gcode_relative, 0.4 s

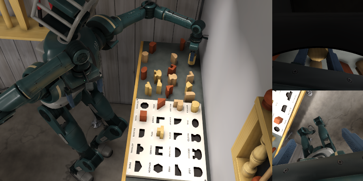R 290 -218 367, 0 0 -100, -35 -94 0, 110. L 442 538 73, 0 0 -100, 21 -98 0, 39. Base. Camera 783 -690 1124, -34 58 -74, 86 51 1

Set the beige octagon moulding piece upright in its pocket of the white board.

T2 G91 G1 X-10.6 Y-70.8 Z53.8 A0.0 B0.0 C-5.9 S26.1
